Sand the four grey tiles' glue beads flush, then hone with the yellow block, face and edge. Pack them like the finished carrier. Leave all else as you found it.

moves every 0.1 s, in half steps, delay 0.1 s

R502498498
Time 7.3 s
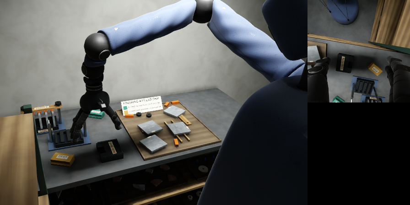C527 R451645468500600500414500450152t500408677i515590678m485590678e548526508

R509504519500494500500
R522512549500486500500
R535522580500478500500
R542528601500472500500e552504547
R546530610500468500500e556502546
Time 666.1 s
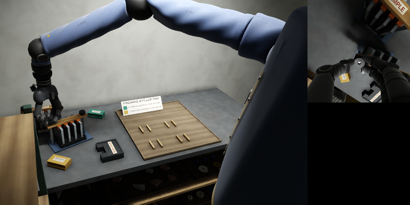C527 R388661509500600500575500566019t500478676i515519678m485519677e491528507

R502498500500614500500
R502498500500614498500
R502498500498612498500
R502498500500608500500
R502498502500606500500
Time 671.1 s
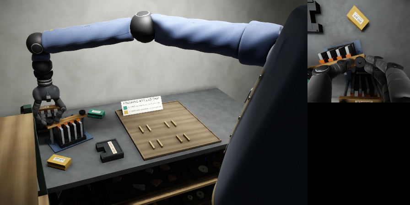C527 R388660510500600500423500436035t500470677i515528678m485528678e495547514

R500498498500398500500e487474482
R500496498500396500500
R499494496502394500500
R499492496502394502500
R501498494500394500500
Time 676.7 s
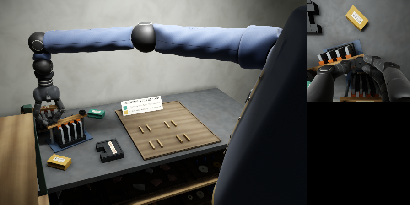C527 R388661509500600499401500489018t500479676i515521678m485520677e496559514

R501498496500596500500e488502488
R502498498500596500500
R502498498500596500500e490502485
R502498498500596500500e490498485
R502498500502580500500
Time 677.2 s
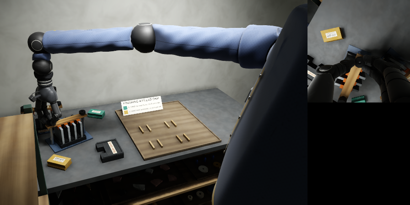C527 R388661509500600499424500565018t500479676i515520677m485519677e496559514

R502498500502544500500t500514495i500489496m500491497
hold
hold
Rt500512496i500490497m500493498
Rt500505498i500496499m500497499e490492489
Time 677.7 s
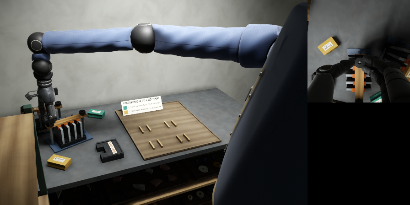C527 R388661509500600500438500579019t500479676i515520677m485519677e496560514

R504496501t500499500i500501500m500501500
Rt500498500i500502500m500502500
Rt500497500i500503500m500503500
Rt500497500i500504500m500505500
Rt500496500i500505500m500505501
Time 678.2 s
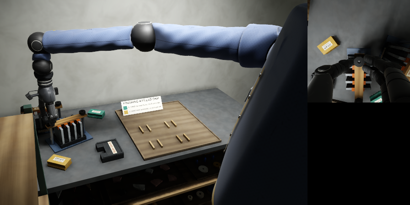C527 R389661510500600500438500579027t500474676i515525678m485523677e496558514

Rt500496500i500505500m500505501
Ri500503500
Rm500503500
R501498496500500500500m500502500
R501496496e490494485
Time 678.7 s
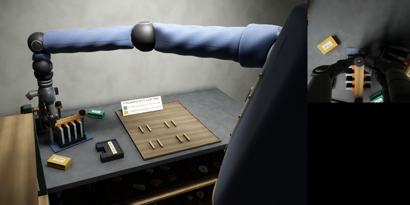C527 R388661509500600500438500578035t500470676i515528678m485527678e496558514

R501494496500498500500e490488485
R501494496500466500500e490486487
R502496498500424500500
R502494500500404500500
R500492500500400502500
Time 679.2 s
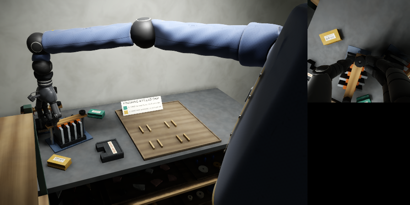C527 R388660509500600500409500543035t500470676i515528678m485528678e495553514

R502498498502398502500e490480487
R502496500502398500500
R500494498500398500500
R502500498500398500500
R500496498502400502500e490476487
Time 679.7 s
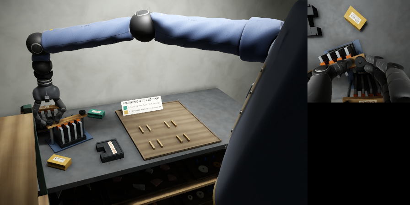C527 R388661510500600500413500450035t500470676i515528678m485528678e494547513

R502496498502398502500
R502494498500396500500
R499494496500400500500
R499498496502408500500
R499498496502416500500
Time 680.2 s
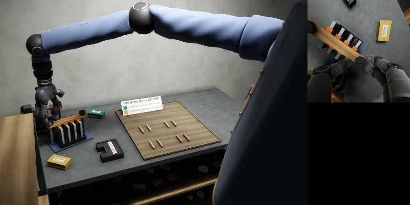C527 R388661510500600500489500401035t500470676i515528678m485528678e493539511

R499496496500414502500
R501496496500402502500
R502496498502392500500
R499494496502388500500
R499496492500388500500e485470470
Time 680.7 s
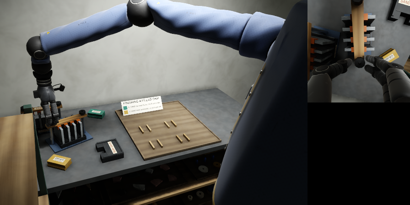C527 R388661510500600500574500432035t500470676i515528678m485528678e491531507

R501496494500386502500e487466470
R503496495502384502500
R504494497502384502500
R501496496500388500500
R501498494500394500500e486490476
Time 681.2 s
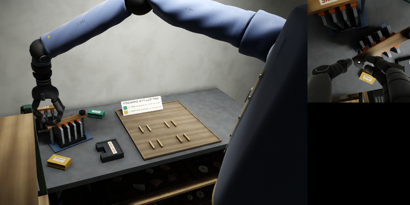C527 R388661509500600500591500542035t500470676i515528678m485528678e489519500

R503498495500402502500e493504491
R504498497500404502500e496512499
R504502497502404500500e495518497
R502496498502404502500e493514495
R503500495500406500500e495516497
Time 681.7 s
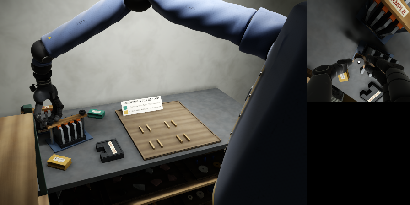C527 R388661509500600500530500595035t500470676i515528678m485528678e489518500

R504498497500414500500e495516497
R502498498500446500500
hold
hold
hold
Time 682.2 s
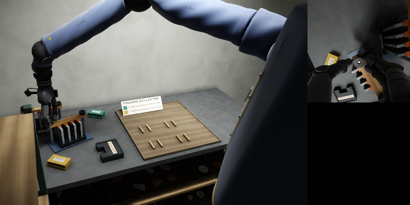C527 R388661509500600500489500599035t500470676i515528678m485528678e489518499

R501496496500502500500t500504500i500497500m500497500e496522503
R501496496500504500500i500496500m500496500e497526507
R502498500502506500500t500505500e497526505
R502500498502508500500t500504500i500496500m500496500e496528503
R501498496500508500500t500504500i500496500m500496500e498528502
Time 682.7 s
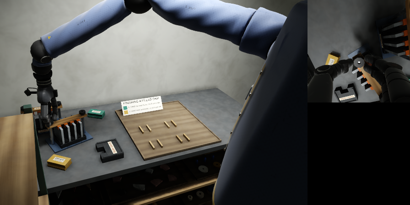C527 R388662509500600500494500600025t500476676i515524678m485523678e489520502

R502496498500512500500t500499500i500496500m500496500e499530506
R502496498500544500500i500496500m500496500
R500496500500578500500i500501500m500496500
R502502498500598500500t500501500i500501500m500501500
R500498498500610500500t500513496i500492497m500492497
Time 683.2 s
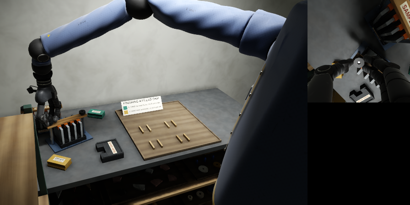C527 R388661509500600500544500590025t500474677i515522678m485520678e491527507

R500498498500612498500t500524490i500482493m500484493
R500498498498610498500t500530486i500478491m500476490
R502496500500604500500
R502496500500594500500i500480492
R502496500500586500500
